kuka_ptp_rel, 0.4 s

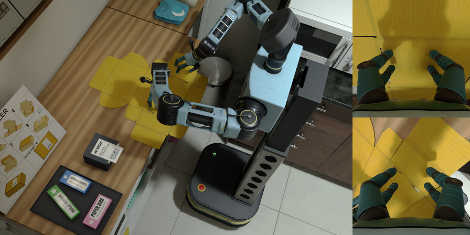R joints 79 53 -103 129 -134 74 44, 433 -157 61, 42 0 -91, -69 -65 -32, 58, tips 19 -37 131, 19 37 131, -19 37 131, -19 -38 131. L joints 91 16 -115 83 -86 66 -24, 483 47 24, 0 1 -100, 1 -100 -1, 71, tips 19 44 131, 19 -44 131, -19 -44 131, -19 45 131. Torso joints 738. Base. Camera 132 992 1520, 13 -51 -85, -92 -38 8

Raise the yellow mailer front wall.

R: PTP_REL {A1 -6.06, A2 -5.86, A3 2.25, A4 4.97, A5 -4.71, A6 8.33, A7 23.69}
R: GRIP(57.9)
L: PTP_REL {A1 -0.93, A2 -0.67, A3 -0.09, A4 -1.50, A5 -0.10, A6 -0.30, A7 -0.64}
L: GRIP(71.9)
